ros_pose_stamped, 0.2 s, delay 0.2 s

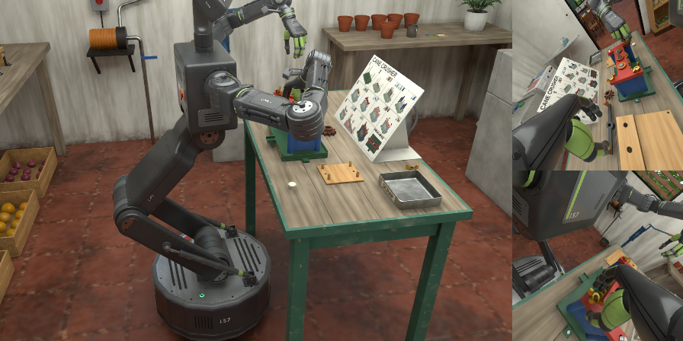R 289 -151 987, -1 -1 -100, -24 97 -1, 44, tips 14 18 125, 24 77 125, 6 77 125, -10 41 61, -22 39 55. L 437 263 1060, -1 0 -100, -29 96 0, 45, tips 15 -17 124, 24 -77 125, 6 -77 125, -10 -40 66, -21 -39 59. Base. Camera -244 -1541 1615, 24 83 -50, 96 -28 0
right_pose: {position: {x: 0.2888, y: -0.1509, z: 0.9867}, orientation: {x: 0.120, y: -0.993, z: 0.005, w: 0.005}}
right_gripper: {position: 0.0444}
right_thumb: {thumb_x: 0.0143, thumb_y: 0.0175, thumb_z: 0.1245}
right_index: {index_x: 0.0239, index_y: 0.0767, index_z: 0.1255}
right_middle: {middle_x: 0.0063, middle_y: 0.0771, middle_z: 0.1254}
right_ring: {ring_x: -0.0099, ring_y: 0.0412, ring_z: 0.0606}
right_little: {little_x: -0.0216, little_y: 0.0394, little_z: 0.0553}
left_pose: {position: {x: 0.4371, y: 0.2633, z: 1.0603}, orientation: {x: 0.144, y: -0.990, z: 0.000, w: 0.003}}
left_gripper: {position: 0.0453}
left_thumb: {thumb_x: 0.0148, thumb_y: -0.0166, thumb_z: 0.1241}
left_index: {index_x: 0.0238, index_y: -0.0767, index_z: 0.1252}
left_middle: {middle_x: 0.0063, middle_y: -0.0771, middle_z: 0.1250}
left_ring: {ring_x: -0.0102, ring_y: -0.0402, ring_z: 0.0657}
left_little: {little_x: -0.0211, little_y: -0.0394, little_z: 0.0595}
base: {forward: 0.0000, left: 0.0000, turn_left: 0.000}

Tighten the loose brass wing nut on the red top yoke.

right_pose: {position: {x: 0.2835, y: -0.1443, z: 0.9925}, orientation: {x: 0.120, y: -0.993, z: 0.005, w: 0.005}}
right_thumb: {thumb_x: 0.0153, thumb_y: 0.0168, thumb_z: 0.1246}
right_index: {index_x: 0.0239, index_y: 0.0762, index_z: 0.1255}
right_middle: {middle_x: 0.0063, middle_y: 0.0772, middle_z: 0.1253}
right_ring: {ring_x: -0.0098, ring_y: 0.0418, ring_z: 0.0644}
right_little: {little_x: -0.0212, little_y: 0.0390, little_z: 0.0585}
left_pose: {position: {x: 0.4370, y: 0.2631, z: 1.0603}, orientation: {x: 0.144, y: -0.990, z: 0.000, w: 0.003}}
left_gripper: {position: 0.0456}
left_thumb: {thumb_x: 0.0146, thumb_y: -0.0157, thumb_z: 0.1242}
left_index: {index_x: 0.0238, index_y: -0.0766, index_z: 0.1251}
left_ring: {ring_x: -0.0103, ring_y: -0.0402, ring_z: 0.0656}
left_little: {little_x: -0.0209, little_y: -0.0396, little_z: 0.0594}
base: {forward: 0.0001, left: -0.0001, turn_left: 0.000}
